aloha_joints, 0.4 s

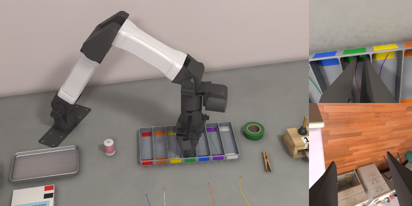R joints -9 -26 130 43 85 28, 316 -306 877, 55 0 -84, 49 81 32, 75. L joints -11 33 87 60 86 89, 470 324 775, 2 -7 -100, -98 -18 0, 12. Camera 821 -449 1668, -39 67 -63, 89 46 -6
[-0.195, 0.580, 1.513, 1.045, 1.500, 1.561, 0.16, -0.164, -0.459, 2.271, 0.757, 1.477, 0.484, 1.00]

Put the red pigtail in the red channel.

[-0.195, 0.580, 1.514, 1.045, 1.499, 1.562, 0.01, -0.164, -0.459, 2.271, 0.757, 1.477, 0.484, 1.00]
